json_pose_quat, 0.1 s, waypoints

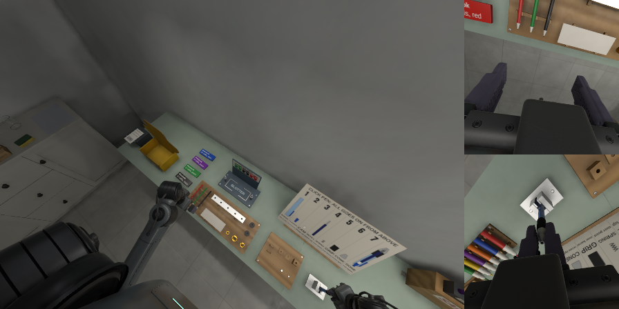R 293 -397 153, 0 0 -100, 58 81 0, 13. L 234 315 211, 0 0 -100, 0 -100 0, 94. Base. Camera 216 37 970, 42 28 -86, 55 -84 0
{"right": {"position": [0.293, -0.397, 0.153], "rotation": [0.001, 0.306, 0.952, 0.001], "gripper": 0.013}, "left": {"position": [0.234, 0.315, 0.211], "rotation": [0.000, -1.000, 0.000, 0.000], "gripper": 0.094}, "base": [0.000, 0.000, 0.000]}

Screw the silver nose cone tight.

{"right": {"position": [0.292, -0.397, 0.153], "rotation": [0.002, 0.623, 0.782, 0.001], "gripper": 0.009}, "base": [0.000, 0.000, -0.001]}
